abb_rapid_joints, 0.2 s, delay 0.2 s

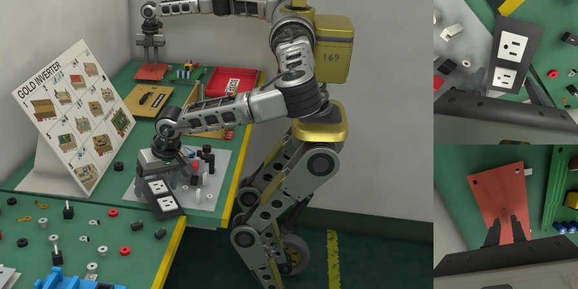R joints 85 37 -96 41 94 -81 -88, 584 -385 53, 0 0 -100, -100 -4 0, 23. L joints 70 95 -90 103 95 -56 -48, 361 470 31, 23 -15 -96, 78 62 9, 86. Torso joints 379. Base. Camera 104 1457 710, 10 -87 -48, -99 -13 3
T_ROB_R: MoveAbsJ [85.0,36.9,-95.8,40.9,94.1,-81.4,-88.4], vmax, fine, tool0;
T_ROB_R: g_MoveTo 22.9;
T_ROB_L: MoveAbsJ [69.6,95.5,-89.8,103.2,95.3,-55.7,-47.6], vmax, fine, tool0;
T_ROB_L: g_MoveTo 85.8;
Set_torso [378.6];
Set_base [0.0,0.0,0.0];

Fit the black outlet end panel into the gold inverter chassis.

T_ROB_L: MoveAbsJ [69.5,95.3,-89.9,103.1,95.3,-55.4,-47.7], vmax, fine, tool0;
T_ROB_L: g_MoveTo 45.8;
Set_base [0.0,-0.1,0.0];
